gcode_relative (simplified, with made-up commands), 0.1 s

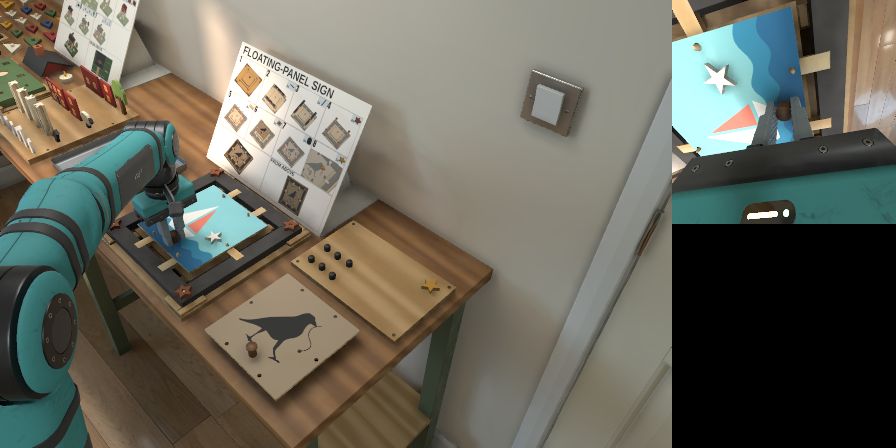R 663 -243 850, 0 0 -100, -35 94 0, 19. Base. Camera -246 -197 1642, 68 -31 -67, -41 -91 0

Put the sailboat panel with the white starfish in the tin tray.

G91 G1 X0.2 Y0.3 Z3.7 A0.0 B0.0 C0.0 S0.4
